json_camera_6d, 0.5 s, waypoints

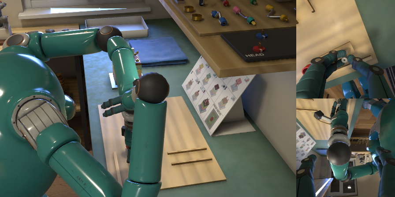R -48 19 1021, -24 17 95, -95 18 -27, 126, tips 0 -75 146, 12 74 147, -12 74 147. L -41 207 1206, 2 83 55, -33 52 -78, 3, tips 0 12 146, 12 -8 147, -12 -9 147. Base. Camera 877, 0 -86 -52
{"right": {"position": [-0.048, 0.019, 1.021], "rotation": [0.216, 0.969, -0.121, -0.946, 0.176, -0.273], "gripper": 0.126, "thumb": [0.000, -0.075, 0.146], "index": [0.012, 0.074, 0.147], "middle": [-0.012, 0.074, 0.147]}, "left": {"position": [-0.041, 0.207, 1.206], "rotation": [0.943, 0.169, -0.286, -0.332, 0.525, -0.784], "gripper": 0.003, "thumb": [0.000, 0.012, 0.146], "index": [0.012, -0.008, 0.147], "middle": [-0.012, -0.009, 0.147]}, "base": [0.000, 0.000, 0.000]}

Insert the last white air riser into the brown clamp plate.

{"right": {"position": [-0.048, 0.019, 1.021], "rotation": [0.216, 0.969, -0.121, -0.946, 0.176, -0.273], "gripper": 0.126, "thumb": [0.000, -0.075, 0.146], "index": [0.012, 0.074, 0.147], "middle": [-0.012, 0.074, 0.147]}, "left": {"position": [-0.040, 0.189, 1.199], "rotation": [0.946, 0.164, -0.279, -0.323, 0.526, -0.787], "gripper": 0.000, "thumb": [0.000, 0.005, 0.144], "index": [0.012, -0.006, 0.146], "middle": [-0.012, -0.004, 0.146]}, "base": [0.000, 0.000, 0.000]}
